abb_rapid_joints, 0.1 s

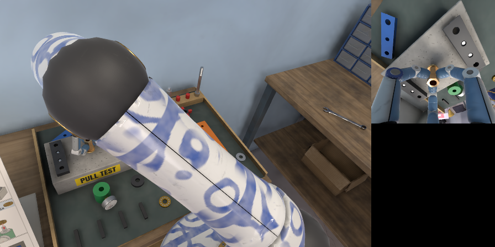R joints -52 47 -43 93 38 55 155, 522 198 872, 0 0 -100, -93 -36 0, 14, tips 0 -15 132, 13 7 133, -14 7 132. Torso joints 517. Base. Camera 42 229 1453, 56 -40 -73, -47 -88 11
MoveAbsJ [-52.5,47.2,-42.9,93.4,37.6,55.0,155.0], vmax, fine, tool0;
g_MoveTo 13.8;
Set_thumb [0.0,-14.9,131.9];
Set_index [12.9,7.1,132.6];
Set_middle [-13.5,6.8,132.5];
Set_torso [517.5];
Set_base [0.0,0.0,0.0];

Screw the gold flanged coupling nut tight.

MoveAbsJ [-52.0,47.0,-42.4,93.2,37.1,55.0,152.9], vmax, fine, tool0;
g_MoveTo 0.1;
Set_thumb [0.0,-11.9,130.9];
Set_index [8.4,3.6,129.6];
Set_middle [-8.0,4.3,129.5];
